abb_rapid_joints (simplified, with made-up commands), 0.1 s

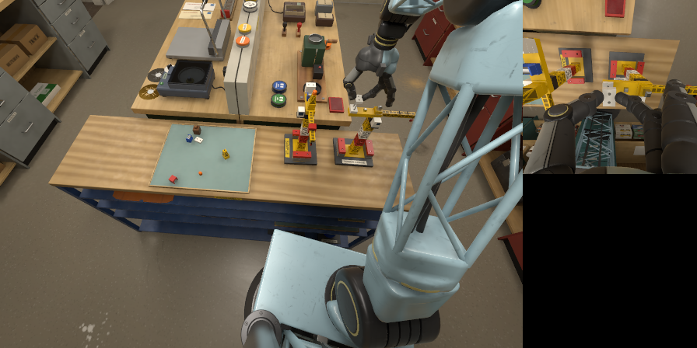R joints -22 23 -21 101 8 57 77, 695 62 1156, 0 -2 -100, 19 -98 2, 19, tips 0 -23 176, 30 102 174, 0 19 178, -30 95 176. Torso joints 564. Base. Camera 3 222 1698, 47 13 -87, 28 -96 0
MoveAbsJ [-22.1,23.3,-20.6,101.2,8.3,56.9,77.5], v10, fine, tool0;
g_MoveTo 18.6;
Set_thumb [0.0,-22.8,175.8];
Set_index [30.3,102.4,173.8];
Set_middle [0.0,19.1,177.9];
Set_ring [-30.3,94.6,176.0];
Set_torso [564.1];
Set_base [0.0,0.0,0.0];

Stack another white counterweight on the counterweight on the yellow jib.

MoveAbsJ [-22.5,23.1,-20.7,101.8,8.2,56.0,77.9], v30, fine, tool0;
g_MoveTo 4.1;
Set_thumb [0.0,-16.5,174.0];
Set_index [30.3,107.7,170.1];
Set_middle [0.0,11.4,175.7];
Set_ring [-30.3,94.5,176.1];
